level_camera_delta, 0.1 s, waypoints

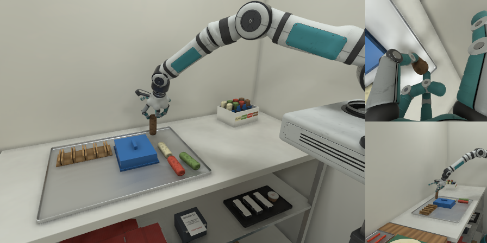R -132 398 1019, -19 87 46, 90 -4 44, 94, tips 0 -40 146, 111 -36 130, 69 95 129, -4 7 145, 20 6 93. Base. Camera 1375, 0 39 92, 100 0 0

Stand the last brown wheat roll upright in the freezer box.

R515441525499498498486t500504499i500500500m500499501r502496498l500500500 B500501500
